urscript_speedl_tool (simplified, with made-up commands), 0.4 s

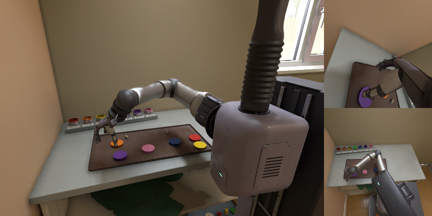R -209 357 593, 1 100 0, -92 1 39, 67, tips 13 -1 105, 20 79 106, 5 79 105, -8 33 55. Base. Camera 461, 0 35 94, 100 0 0

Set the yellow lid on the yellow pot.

speedl(in_tool([0.002, 0.002, 0.001, 0.00, 0.00, 0.00]), a=5)
rq_move(45)
set_thumb([0.000, 0.000, 0.000])
set_index([0.000, 0.000, 0.000])
set_middle([0.000, 0.000, 0.000])
set_ring([0.000, 0.000, 0.000])
set_base([-0.074, -0.009, 0.000])
